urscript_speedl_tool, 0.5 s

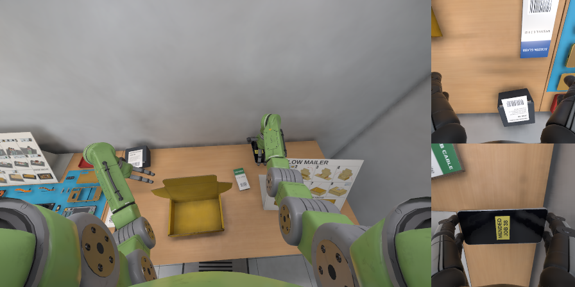R 252 799 497, 0 100 1, -5 -1 100, 126, tips 19 -81 142, 18 80 143, -18 80 143, -18 -81 143. L -401 729 299, 0 100 4, -100 0 0, 126, tips 19 101 127, 18 -102 129, -18 -101 129, -18 103 129. Base. Head 0 55. Camera 862, 0 82 57, 100 0 0

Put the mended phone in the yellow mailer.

speedl(in_tool([0.001, -0.001, -0.068, 0.00, 0.00, 0.00]), a=5) # right
rq_move(0) # right
set_thumb([0.000, 0.000, 0.000]) # right
set_index([0.000, 0.000, 0.000]) # right
set_middle([0.000, 0.000, 0.000]) # right
set_ring([0.000, 0.000, 0.000]) # right
speedl(in_tool([0.000, 0.000, 0.000, 0.00, 0.00, 0.00]), a=5) # left
rq_move(0) # left
set_thumb([0.000, 0.000, 0.000]) # left
set_index([0.000, 0.000, 0.000]) # left
set_middle([0.000, 0.000, 0.000]) # left
set_ring([0.000, 0.000, 0.000]) # left
set_base([0.000, 0.000, 0.000])
set_head([0.00, 0.00])
